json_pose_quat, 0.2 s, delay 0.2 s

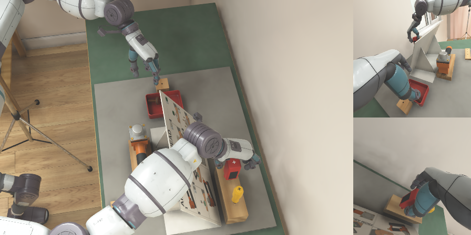R 999 20 206, 2 -3 -100, 99 15 2, 66, tips 21 15 153, 30 100 155, 6 102 155. L 687 355 194, 6 -36 -93, -83 50 -25, 47, tips 22 -12 153, 22 -104 155, 9 -54 93. Base. Camera 816 -545 1465, -1 50 -87, 100 4 2
{"right": {"position": [0.999, 0.020, 0.206], "rotation": [0.019, 0.650, 0.759, -0.005], "gripper": 0.066, "thumb": [0.021, 0.015, 0.153], "index": [0.030, 0.100, 0.155], "middle": [0.006, 0.102, 0.155]}, "left": {"position": [0.687, 0.355, 0.194], "rotation": [0.057, 0.470, -0.863, 0.175], "gripper": 0.047, "thumb": [0.022, -0.012, 0.153], "index": [0.022, -0.104, 0.155], "middle": [0.009, -0.054, 0.093]}, "base": [0.000, 0.000, 0.000]}

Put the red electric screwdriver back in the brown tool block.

{"right": {"position": [0.986, 0.016, 0.297], "rotation": [0.020, 0.651, 0.759, -0.005], "gripper": 0.067, "thumb": [0.022, 0.014, 0.153], "index": [0.030, 0.101, 0.155], "middle": [0.006, 0.102, 0.154]}, "left": {"position": [0.686, 0.355, 0.194], "thumb": [0.022, -0.011, 0.153], "middle": [0.009, -0.055, 0.092]}}
